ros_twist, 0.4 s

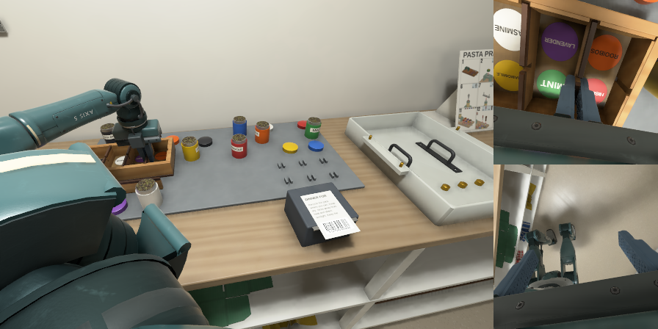R 391 -280 400, 0 0 -100, 0 -100 0, 110. L 263 646 45, 6 8 -100, 83 -55 0, 5. Base. Head 45 39. Camera 90 60 453, 55 55 -63, 70 -71 0

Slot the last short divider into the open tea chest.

right_twist: {linear: {x: 0.000, y: 0.000, z: 0.000}, angular: {x: 0.00, y: 0.00, z: 0.00}}
right_gripper: {position: 0.110}
left_twist: {linear: {x: 0.000, y: 0.000, z: 0.000}, angular: {x: 0.00, y: 0.00, z: 0.00}}
left_gripper: {position: 0.022}
cmd_vel: {linear: {x: 0.000, y: 0.000}, angular: {z: 0.000}}
head: {pan: 0.00, tilt: 0.00}
